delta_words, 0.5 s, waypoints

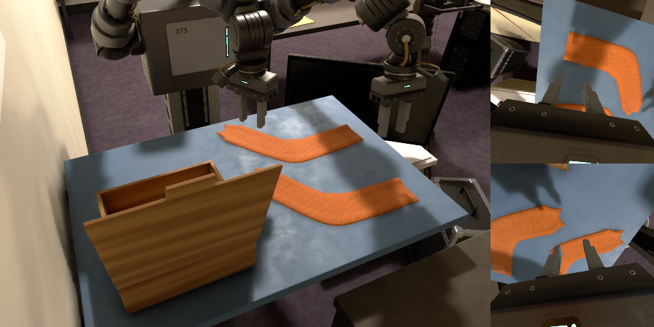R 18 518 752, 3 100 -2, -81 4 58, 40. L 335 518 713, 5 98 -21, -92 -4 -38, 40. Base. Camera 652, 0 66 75, 100 0 0

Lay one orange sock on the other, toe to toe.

R left 1 up 1 away 2 tipaway 0 L left 1 up 2 away 1 tipaway 0 B564500495
